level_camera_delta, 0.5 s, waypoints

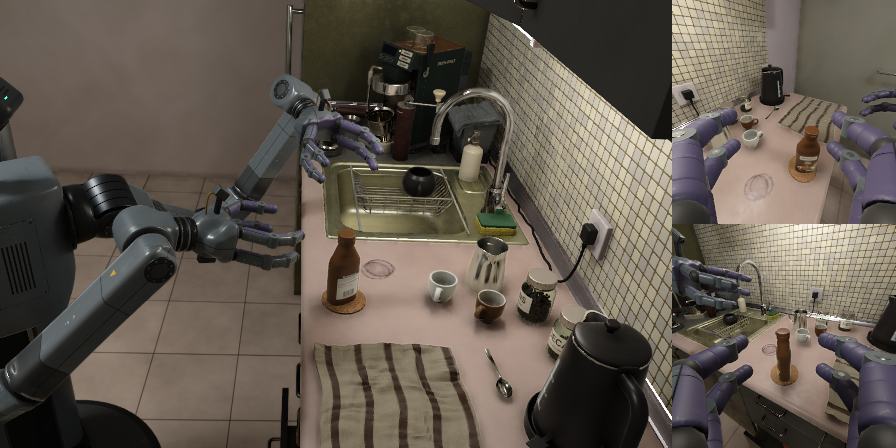R -64 632 1005, 83 24 50, 52 0 -86, 88, tips 22 -54 176, 22 53 176, -22 53 176, -22 -53 176. L 67 583 1225, 53 26 -81, -84 0 -55, 119, tips 22 69 176, 22 -69 176, -22 -69 176, -22 69 176. Camera 853, 3 52 86, 100 -7 0

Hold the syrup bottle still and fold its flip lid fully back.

R500560500500500500501t500500500i500500500m500501500r500499500 L500559500500500500501t500500500i500499500m500500500r500501500
